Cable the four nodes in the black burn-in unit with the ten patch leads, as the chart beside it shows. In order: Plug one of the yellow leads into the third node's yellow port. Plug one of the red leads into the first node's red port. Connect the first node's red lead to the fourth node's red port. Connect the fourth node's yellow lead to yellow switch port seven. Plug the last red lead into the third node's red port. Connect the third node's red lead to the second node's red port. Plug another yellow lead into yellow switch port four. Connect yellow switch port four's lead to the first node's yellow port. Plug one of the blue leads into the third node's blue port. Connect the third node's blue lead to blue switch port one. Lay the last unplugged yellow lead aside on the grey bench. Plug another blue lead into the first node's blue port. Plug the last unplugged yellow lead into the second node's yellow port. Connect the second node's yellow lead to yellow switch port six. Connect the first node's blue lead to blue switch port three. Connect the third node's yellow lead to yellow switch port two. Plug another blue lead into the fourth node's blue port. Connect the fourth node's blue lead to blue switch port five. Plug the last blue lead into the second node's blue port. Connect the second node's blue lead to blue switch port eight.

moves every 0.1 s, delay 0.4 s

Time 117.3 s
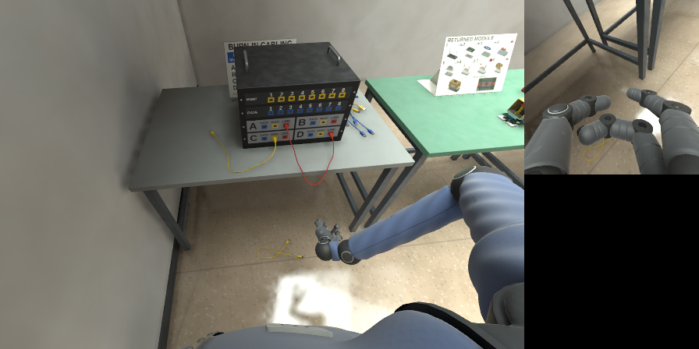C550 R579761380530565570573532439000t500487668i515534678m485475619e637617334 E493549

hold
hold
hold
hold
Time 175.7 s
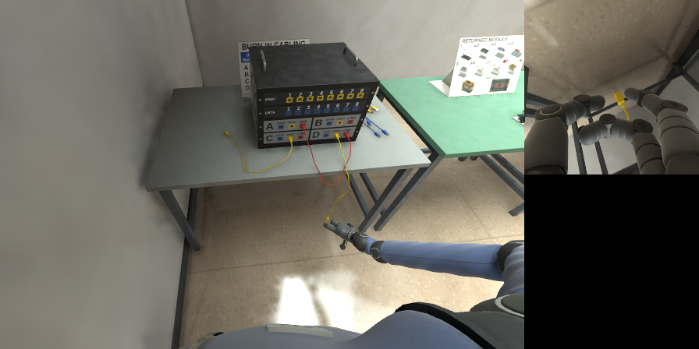C549 R596787398481568571411458517002t500478669i515530678m485475619e656636292 E493549

hold
hold
R499499503502499500500
R498499507504498500500
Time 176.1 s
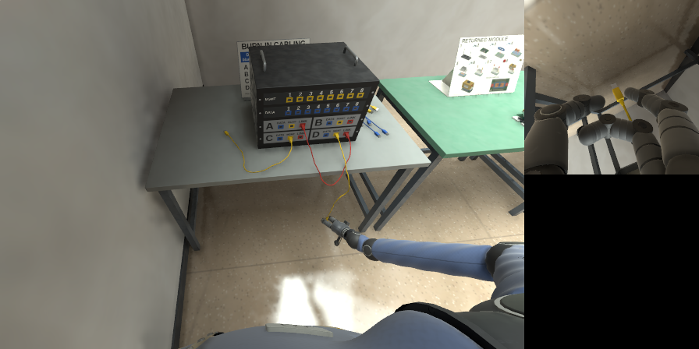C550 R595787403488567573413458524002t500478669i515530678m485475619e653640293 E493549

R497500509506498501500
R497499508506498501500
R498499504
hold
R500498499501500500500
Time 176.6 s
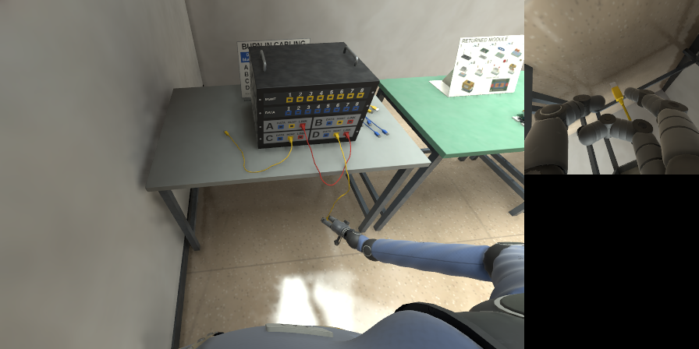C549 R595787405487565574412457522002t500478669i515530678m485475619e651641293 E493549

hold
hold
Rt500512499i500489500
Rt500516499i500481494
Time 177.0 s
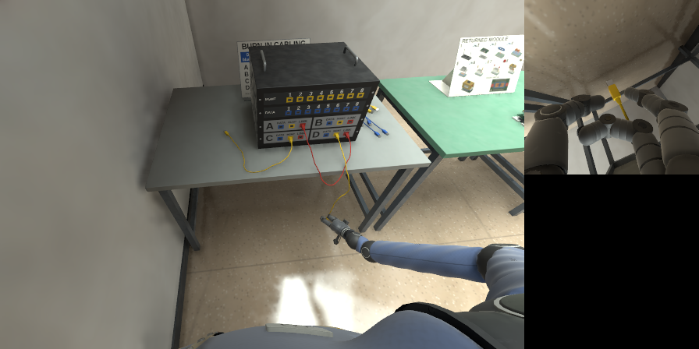C549 R594787407485561577412455518002t500478669i515530678m485475619e649643293 E493549

Rt500516498i500481494
Rt500512498i500482493
Rt500518493i500482492
Rt500522489
